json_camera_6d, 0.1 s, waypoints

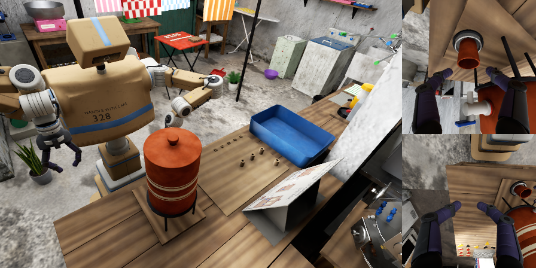R -461 110 737, -1 82 57, 78 -35 52, 30, tips 0 -23 146, 0 23 146. L -190 162 993, -28 95 9, 93 30 -22, 65, tips 0 41 146, 0 -40 146. Base. Camera 907, 9 -75 -65
{"right": {"position": [-0.461, 0.110, 0.737], "rotation": [-0.628, -0.453, 0.633, 0.778, -0.354, 0.519], "gripper": 0.030, "thumb": [0.000, -0.023, 0.146], "index": [0.000, 0.023, 0.146]}, "left": {"position": [-0.190, 0.162, 0.993], "rotation": [0.236, -0.021, 0.971, 0.929, 0.296, -0.220], "gripper": 0.065, "thumb": [0.000, 0.041, 0.146], "index": [0.000, -0.040, 0.146]}, "base": [0.000, 0.000, 0.000]}

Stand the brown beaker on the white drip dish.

{"right": {"position": [-0.460, 0.109, 0.737], "rotation": [-0.638, -0.449, 0.625, 0.770, -0.360, 0.527], "gripper": 0.031, "thumb": [0.000, -0.023, 0.145], "index": [0.000, 0.023, 0.146]}, "left": {"position": [-0.157, 0.100, 0.993], "rotation": [0.146, -0.189, 0.971, 0.961, 0.258, -0.094], "gripper": 0.066, "thumb": [0.000, 0.042, 0.146], "index": [0.000, -0.041, 0.146]}, "base": [0.000, -0.001, 0.000]}
